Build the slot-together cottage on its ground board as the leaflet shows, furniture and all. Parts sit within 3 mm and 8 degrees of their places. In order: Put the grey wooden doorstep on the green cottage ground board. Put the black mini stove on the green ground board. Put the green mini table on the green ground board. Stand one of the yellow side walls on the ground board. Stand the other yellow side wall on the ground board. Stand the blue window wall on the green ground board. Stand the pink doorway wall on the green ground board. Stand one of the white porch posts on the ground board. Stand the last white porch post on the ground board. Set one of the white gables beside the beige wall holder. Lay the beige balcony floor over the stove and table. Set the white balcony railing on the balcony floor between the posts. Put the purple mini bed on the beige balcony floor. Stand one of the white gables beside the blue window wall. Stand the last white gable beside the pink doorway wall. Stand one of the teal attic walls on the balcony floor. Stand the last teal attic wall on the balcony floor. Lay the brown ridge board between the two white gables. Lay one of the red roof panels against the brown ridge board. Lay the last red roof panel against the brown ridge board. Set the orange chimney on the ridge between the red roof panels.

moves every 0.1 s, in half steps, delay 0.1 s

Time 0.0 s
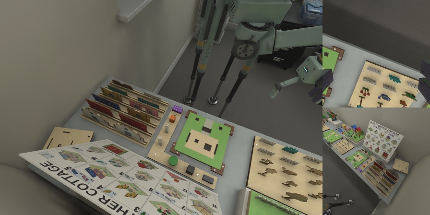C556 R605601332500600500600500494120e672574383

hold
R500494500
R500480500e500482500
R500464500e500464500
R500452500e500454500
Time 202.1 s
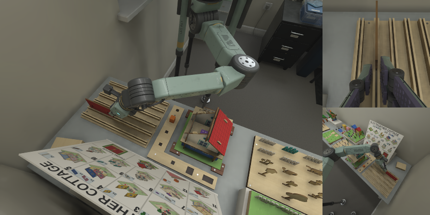C556 R450631339445579526543500590013e566596357

hold
hold
R491514502501500502507
R482526507
R479530509
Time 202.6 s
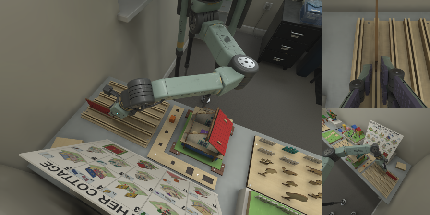C556 R449633339444579527543500590017e565598356

R484524508
R489514506
hold
hold
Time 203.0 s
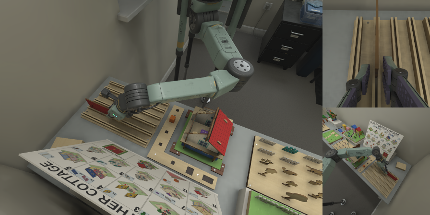C556 R446637340444579527543500590020e564599356

hold
R500500500500500500480
hold
hold
hold
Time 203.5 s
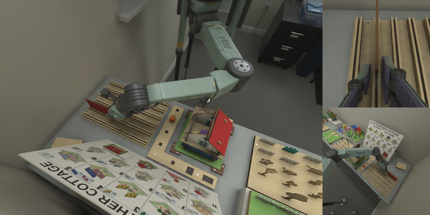C556 R446637340444579527543500590010e564599356

hold
hold
hold
hold
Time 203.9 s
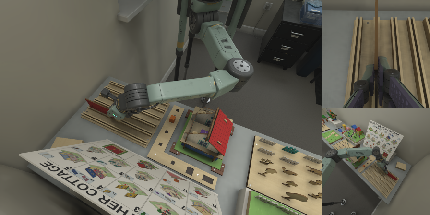C556 R446637340444579527543500590003e564599356

R500490500
R500472500
R503460500504494502500
R510464500511482504500
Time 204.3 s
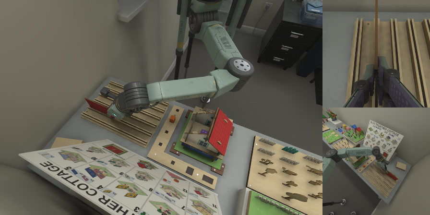C556 R446634340444579527543500590003e564597356

R522472498516472507500
R532478497519470508500
R544480497520468509500
R553482495522468508500
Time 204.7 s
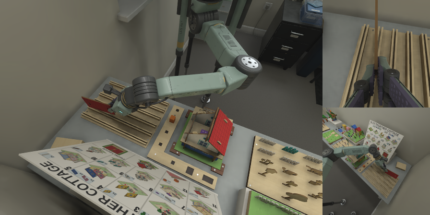C556 R451628340436573524525490596003e575598359

R563482495522466508500
R570480494521466506500
R575478493521468506500
R582474492521468506500
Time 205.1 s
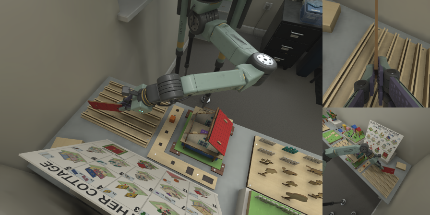C556 R464624339427566517501476597003e592600367

R586474491522468508500e586496556
R589474491522468508500e582500562
R587474493521468506500
R587476493521468506500
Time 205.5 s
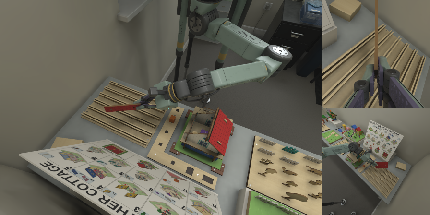C556 R483618337420560509481461590003e610599379

R585478492521468506500
R585478492520468509500
R583478491519468508500
R583478491521466506500
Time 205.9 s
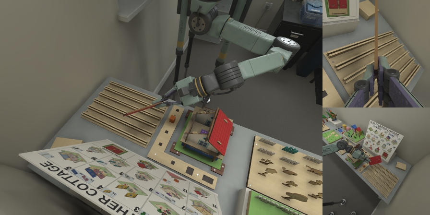C556 R501614336416555497463447577003e622600394

R580478491521468506500
R582476489522468508500
R582476489522466508500
R579478489521466506500
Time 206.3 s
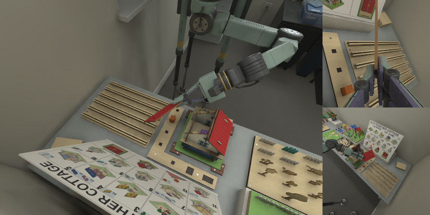C556 R518609334416552485450435557003e631598409

R575484487519468508500
R572490487519468508500
R559498487518472506500
R541510490511482504500
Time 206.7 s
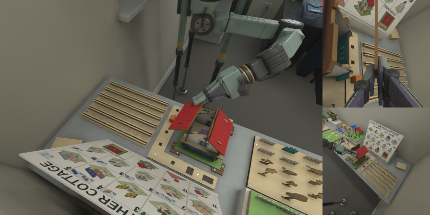C556 R533606331418550472443425534003e635595421

R521514491506492501500
R509510495
hold
hold
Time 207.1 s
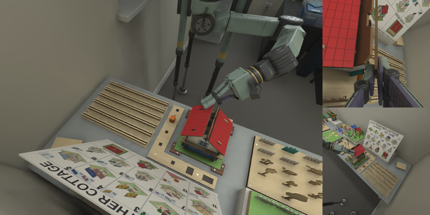C556 R537608330419551470442424528003e635595423

hold
R502504499
R503506500
R504508499498502501500
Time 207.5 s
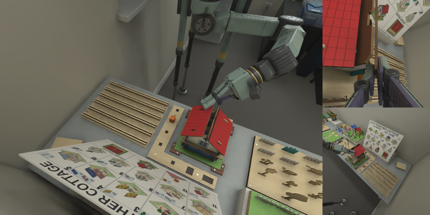C556 R538608330419551470441424528003e635596423

R506508498
R506506498500500500500
R504506499
hold
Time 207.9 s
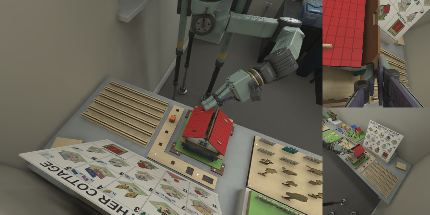C556 R539610330419551470442424528003e635597423

R503504497
R503504497
R504506499
R504504499
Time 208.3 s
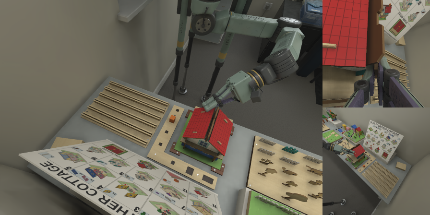C556 R539611329419551470442424528003e635598423

R504504499
R502502499
hold
hold
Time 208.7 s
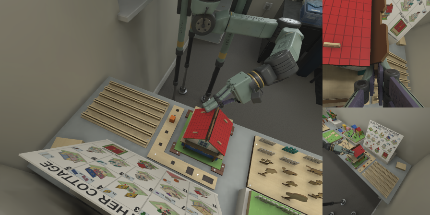C556 R540611329419551470442424528003e635598423

R500500500500500500510
R500500500500500500507
hold
hold
R505500509
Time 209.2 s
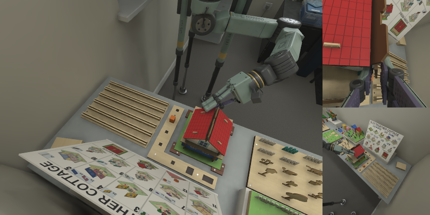C556 R540611329419551470442424528013e635598423

R512500524
R517500533500502497500
R517500533502504490500
R510502525505506481500
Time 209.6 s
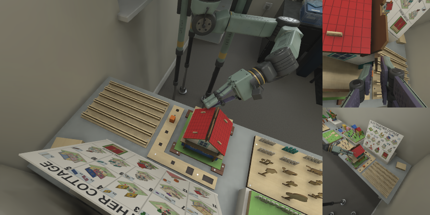C556 R542611334420552471441425529013e637598429

R501502517507508471500
R486504511506510464500
R469508513507510461500
R453516515508510462500
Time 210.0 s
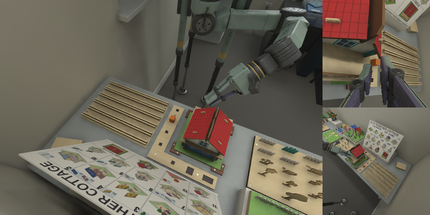C556 R541612337431569477427438529013e634581423

R443526513508510462500
R436534511506510464500
R435542507506510464500e442442418
R439544501506510464500e438476403
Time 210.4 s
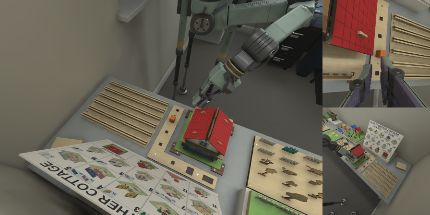C556 R529618340451586486416457532013e624565408

R441546497508510462500e431498391
R442542493506510464500e425510391
R445540493506510464500e418520394
R452536493506510464500e414512408
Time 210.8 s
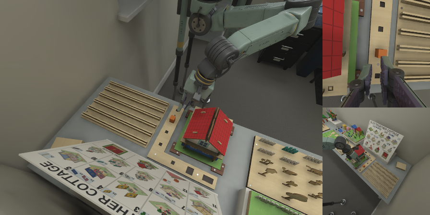C556 R517627339475597494410479537013e609567385

R462532492506510464500e409502422
R475528495506508469500e429506442
R487528497503506482500e459520463
R497522500501502492500e486522483
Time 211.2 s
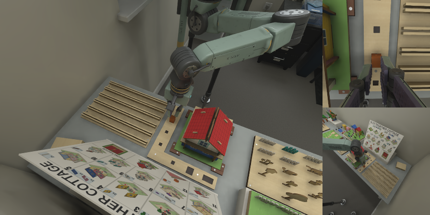C556 R510634338498600500410498543013e594569373

R500510500
R500502500
hold
hold
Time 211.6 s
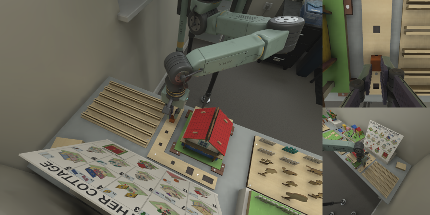C556 R510636338500600500410500543013e594570372

R500500500500500500523
hold
hold
hold
hold
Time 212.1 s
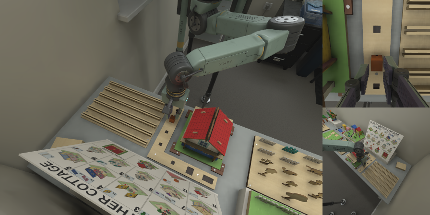C556 R510636338500600500410500543031e594570372

hold
R500506500
R500514500
R498526501
